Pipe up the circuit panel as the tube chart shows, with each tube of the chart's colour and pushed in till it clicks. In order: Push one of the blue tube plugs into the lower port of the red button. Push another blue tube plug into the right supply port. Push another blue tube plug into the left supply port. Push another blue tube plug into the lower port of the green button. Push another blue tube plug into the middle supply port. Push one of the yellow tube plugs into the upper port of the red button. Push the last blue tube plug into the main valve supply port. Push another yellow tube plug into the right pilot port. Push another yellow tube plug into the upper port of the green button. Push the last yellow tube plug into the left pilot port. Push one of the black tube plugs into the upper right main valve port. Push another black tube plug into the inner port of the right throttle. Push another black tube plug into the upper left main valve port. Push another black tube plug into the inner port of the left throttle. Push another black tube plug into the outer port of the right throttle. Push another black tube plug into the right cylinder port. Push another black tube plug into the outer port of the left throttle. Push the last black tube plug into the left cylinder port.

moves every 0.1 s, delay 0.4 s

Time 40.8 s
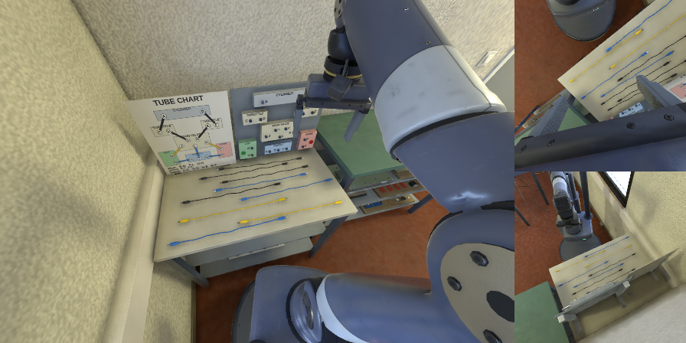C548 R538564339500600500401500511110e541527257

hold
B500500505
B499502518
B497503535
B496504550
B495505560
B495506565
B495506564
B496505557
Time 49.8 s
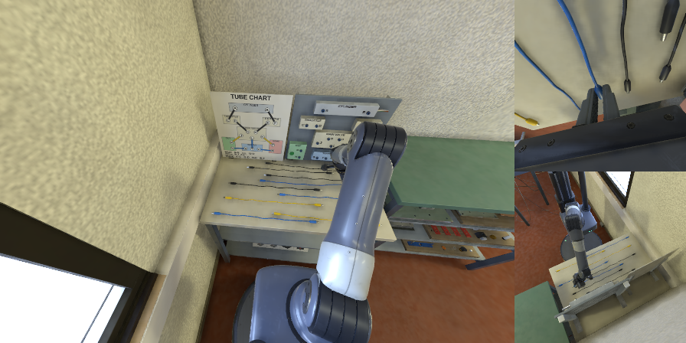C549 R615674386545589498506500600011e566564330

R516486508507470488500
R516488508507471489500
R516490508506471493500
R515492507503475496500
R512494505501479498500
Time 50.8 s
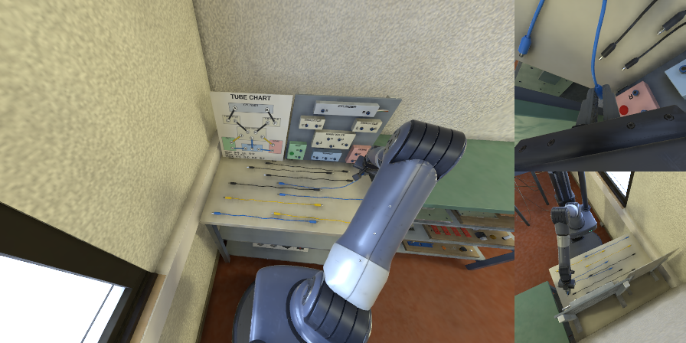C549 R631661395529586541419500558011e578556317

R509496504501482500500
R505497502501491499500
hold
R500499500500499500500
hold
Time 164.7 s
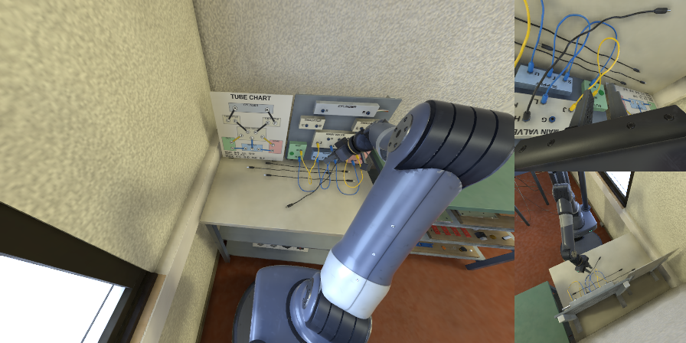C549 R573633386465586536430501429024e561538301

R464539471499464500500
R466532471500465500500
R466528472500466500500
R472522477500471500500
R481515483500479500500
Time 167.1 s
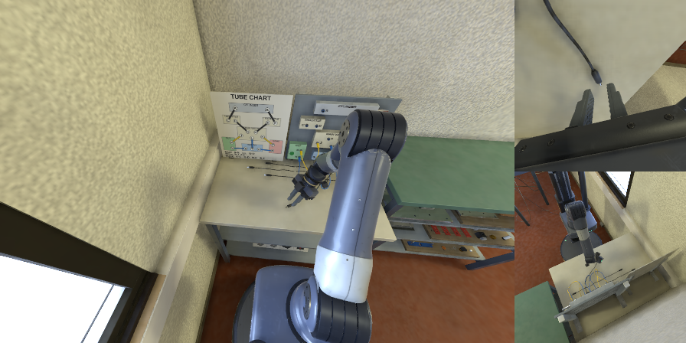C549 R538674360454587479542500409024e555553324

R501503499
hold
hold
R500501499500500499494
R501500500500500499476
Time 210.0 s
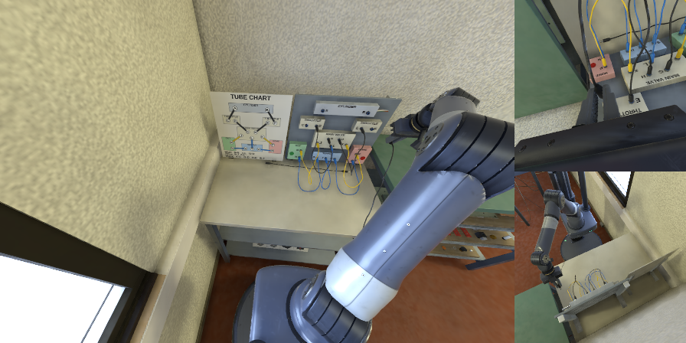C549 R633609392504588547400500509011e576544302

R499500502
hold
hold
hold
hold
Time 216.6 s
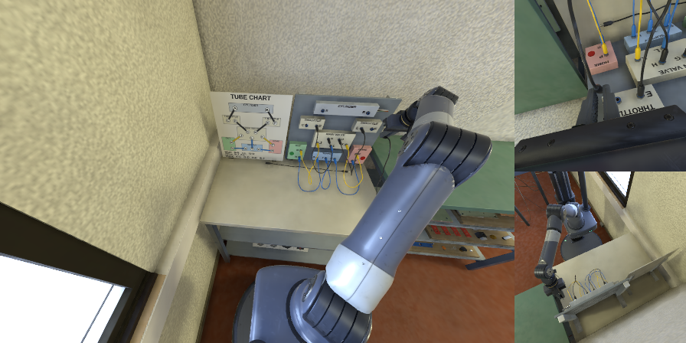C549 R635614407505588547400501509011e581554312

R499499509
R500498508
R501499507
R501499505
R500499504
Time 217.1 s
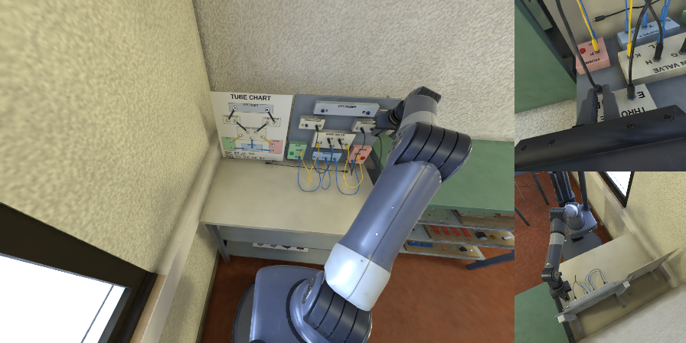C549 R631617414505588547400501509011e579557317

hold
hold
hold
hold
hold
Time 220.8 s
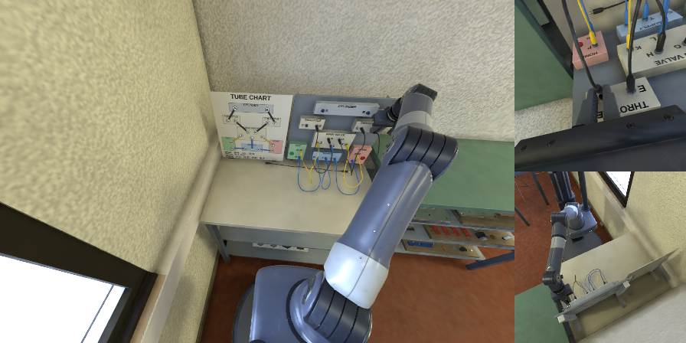C549 R631617419505588548400501509011e581562321

hold
R500499507
R500499509
hold
hold
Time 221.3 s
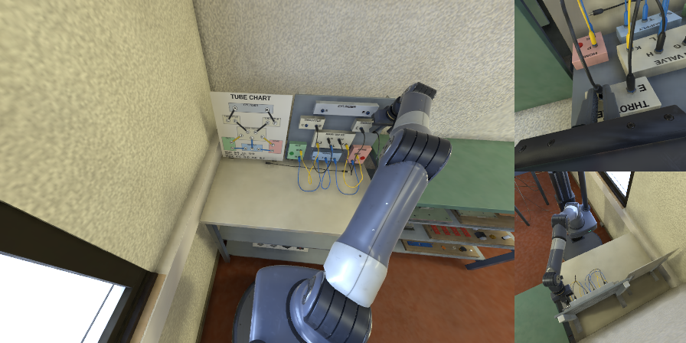C548 R631617419504589546400500509011e582564323

R500499502
R500499497
R500499496
hold
hold
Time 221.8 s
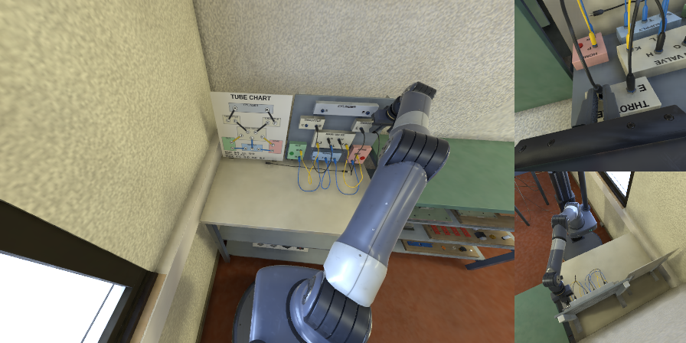C548 R631617420504589545400500508011e582565324

R500499498
hold
hold
R499499496
R499499493
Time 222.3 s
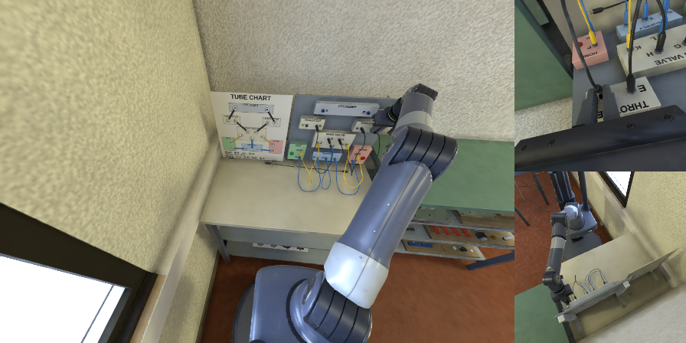C549 R631617418505588547400500509011e581562321

R500498489
R502497486
R505495482
R508494481
R511493481
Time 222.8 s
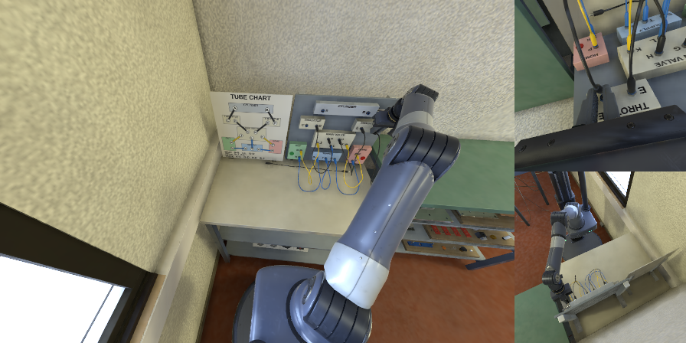C549 R631617417504588547400500509011e581560320

R512493482
R509494486
R506496491
R502497496
R500498498
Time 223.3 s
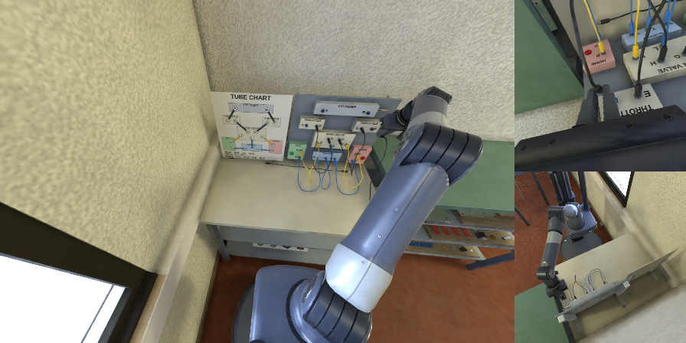C549 R635615408505588547400500509011e581555314

hold
hold
R494502503
R489505508
R484507512
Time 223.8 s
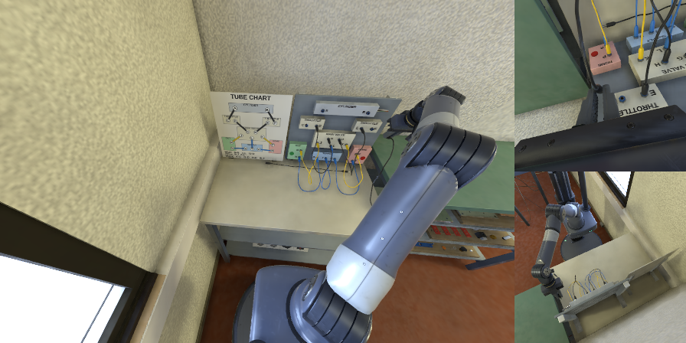C549 R638613404504588547400500509011e582554311

R483507514
R488504513
R494502511
R499500509
R500499509
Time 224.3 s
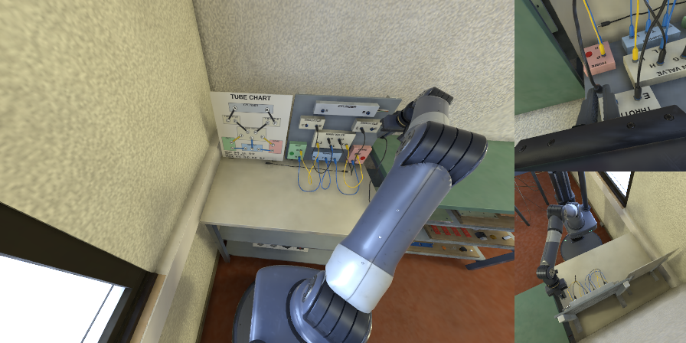C549 R633616408505588547400500509011e580554313

R500498508
R500499507
R500499506
R501499504
hold
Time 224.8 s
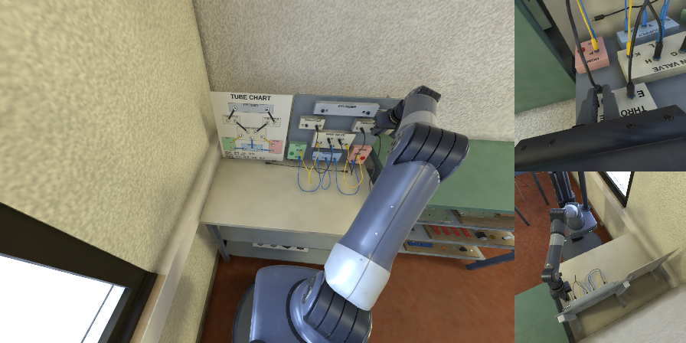C549 R631617415504588547400500509011e580558317

R500499500
hold
hold
R500499502
R500499505
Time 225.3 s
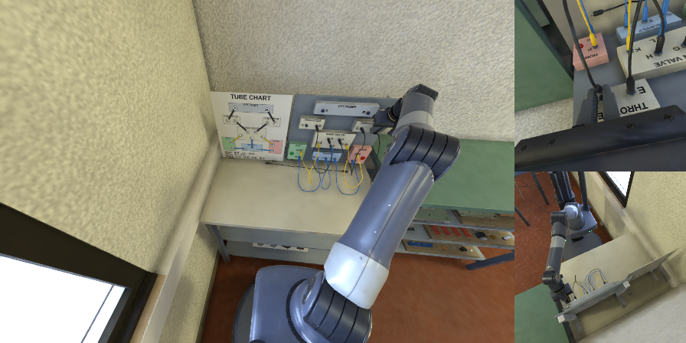C549 R631617417504588547400500509011e581561320

R500499507
R500499506
R500499506
hold
hold
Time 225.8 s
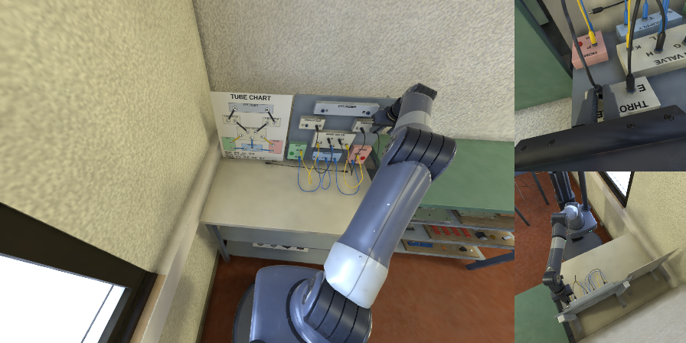C549 R631617419504588547400500509011e581562321

R501499507
R501499509
hold
hold
R500499502
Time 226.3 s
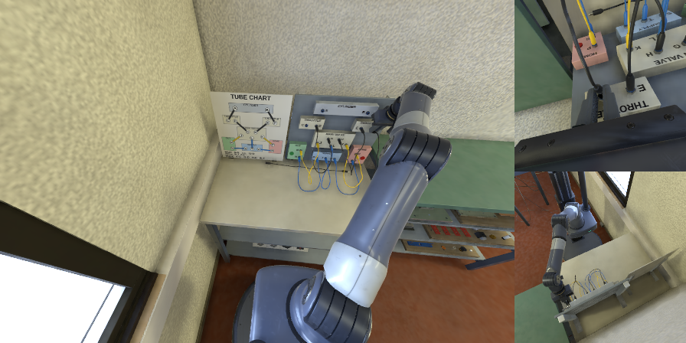C548 R631617419504589546400500508011e582564323

R500499497
R500499496
R500499496
hold
hold
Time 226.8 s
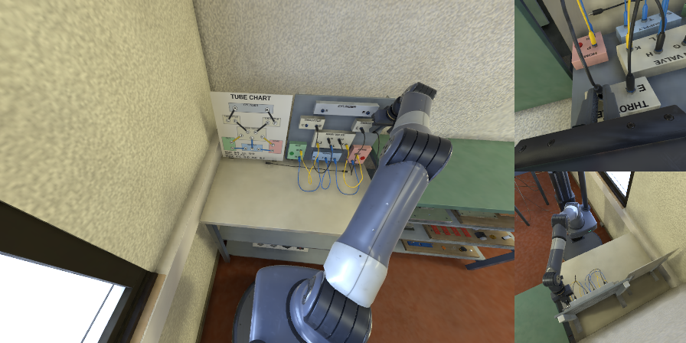C548 R631617419504588547400500509011e582564322

hold
hold
R499499502
R500499504
R500499505
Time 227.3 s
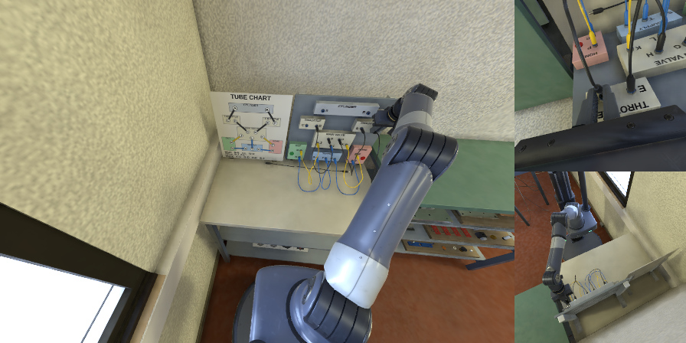C549 R631617418505588547400500509011e581562320

R500499506
hold
R500499506
hold
hold
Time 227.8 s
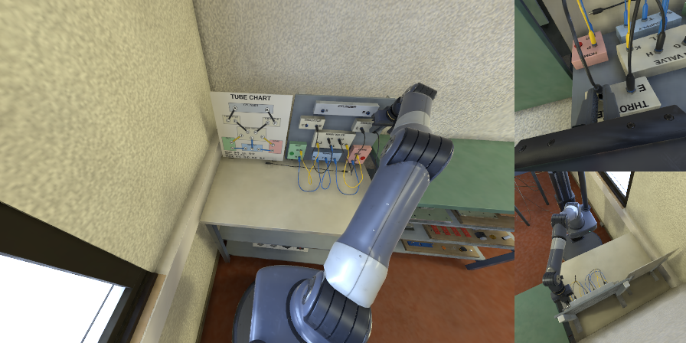C548 R631617419504589546400500509011e581563322

R501499507
R501499509
hold
hold
R500499502
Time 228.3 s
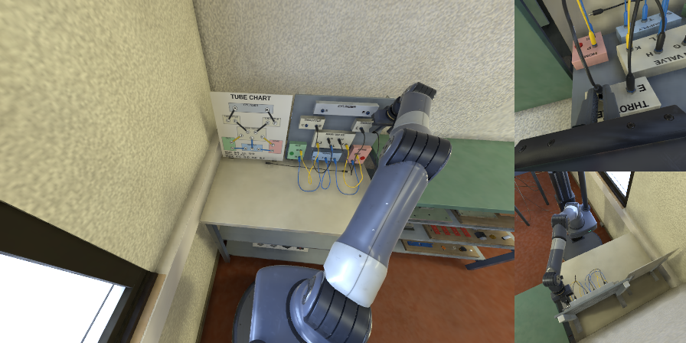C548 R631617419504589546400500509011e582564323

R500499497
R500499496
hold
hold
hold
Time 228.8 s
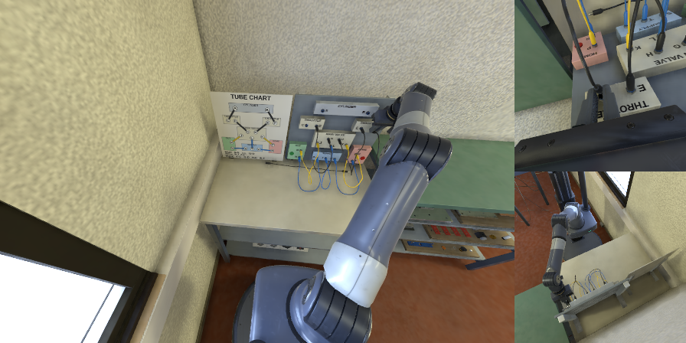C548 R631617419504588547400500509011e582564322

hold
hold
hold
hold
hold
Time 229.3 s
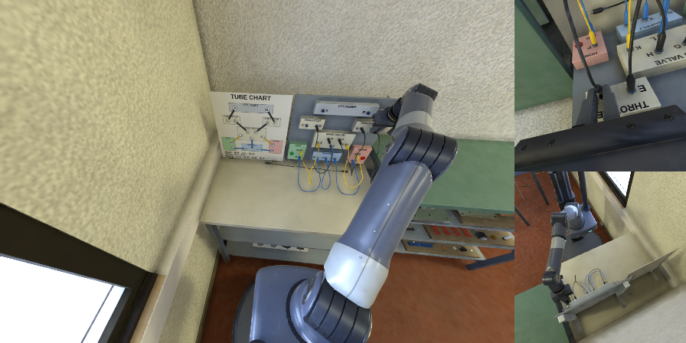C549 R631617418505588547400500509011e581562321

hold
hold
hold
hold
hold
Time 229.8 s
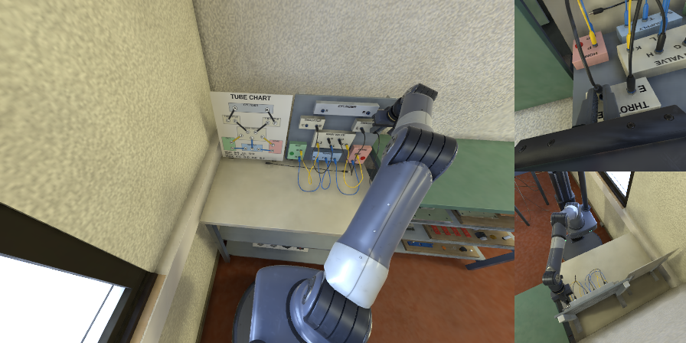C549 R631617418505588547400500509011e581562321

hold
hold
R499496494
R499492490
R497486483
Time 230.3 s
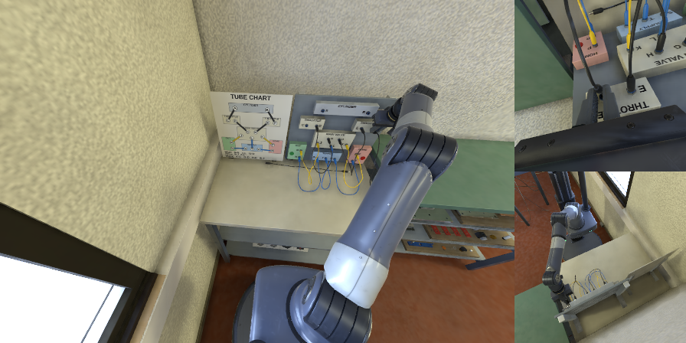C549 R631617418505588547400500509011e581562321

R495480478500499500500
R490472475501497500500
R485466474501495500500
R480461474501492500500
R475460474501490501500
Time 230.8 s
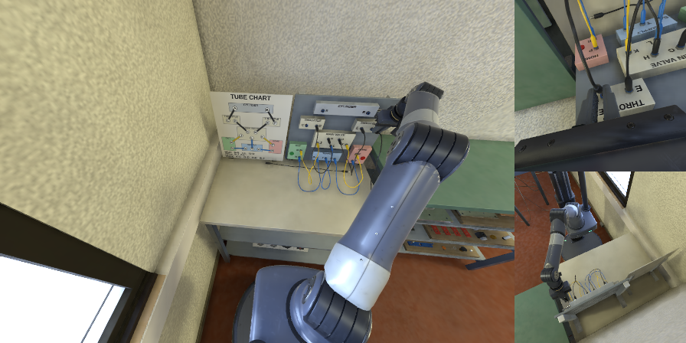C549 R631613413504588548400500509011e580558317

R469469474501489501500
R462479475500488500500
R456492476500486500500
R451500475500485500500
R449504476500485501500
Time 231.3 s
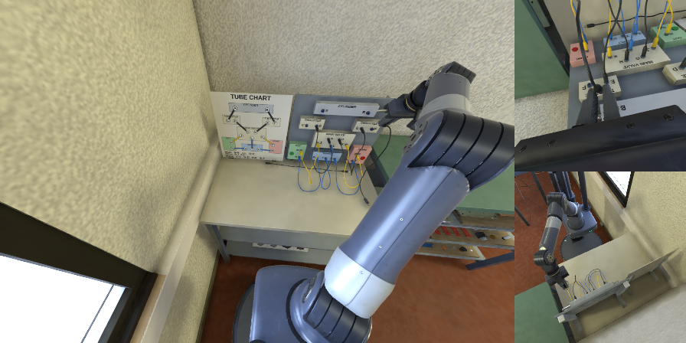C549 R620594400498587550400500496011e572544304

R449505476499485501500
R449506476499484500500
R449507476500484500500
R452513478500484501500
R455520481499483501500
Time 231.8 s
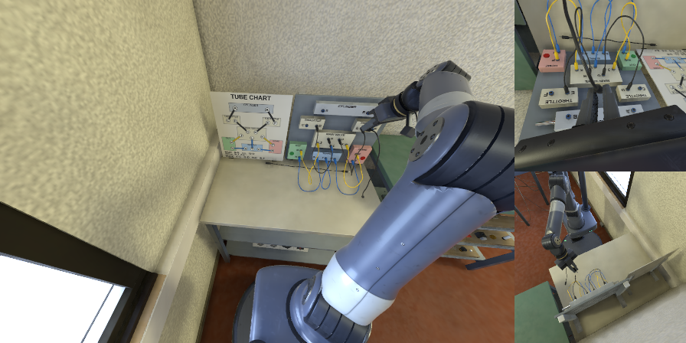C549 R595592387485586548405500470011e559533290

R457528484499482500500
R459534486500482500500
R460537487500482500500
R461537487500482500500
R461537487500482500500
